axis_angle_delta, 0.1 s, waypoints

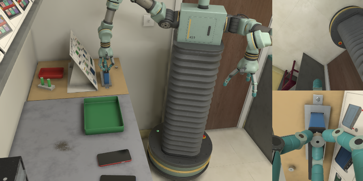R 261 -565 126, 0 0 -100, -14 -99 0, 17, tips 0 -16 146, 15 8 146, -14 8 147. L 534 198 258, 0 0 -100, 0 -100 0, 142, tips 0 82 147, 71 -41 147, -71 -41 147. Base. Camera 1709 -179 929, -83 -11 -54, -15 99 3

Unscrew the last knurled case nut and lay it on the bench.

right position: -0.2 0.2 1.4; rotation: 0.01 0.01 -1.00 17.8; gripper: 0.2; thumb: 0.0 0.6 -0.3; index: -0.6 -0.4 -0.3; middle: 0.8 -0.5 -0.3
left position: 0.0 0.0 0.0; rotation: -0.55 -0.83 -0.09 0.1
base: 0.0 0.0 0.0
